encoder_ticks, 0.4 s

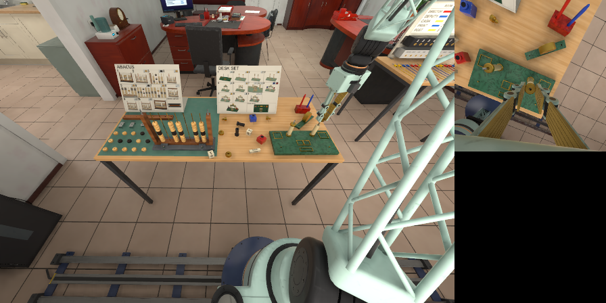R joints 24 33 104 0 44 -40, 710 -299 926, 0 0 -100, 28 -96 0, 30. Torso joints 24. Base. Camera 55 211 1447, 62 1 -79, 1 -100 0
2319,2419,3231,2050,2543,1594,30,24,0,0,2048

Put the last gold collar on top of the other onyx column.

2319,2439,3245,2051,2508,1593,21,24,0,0,2048
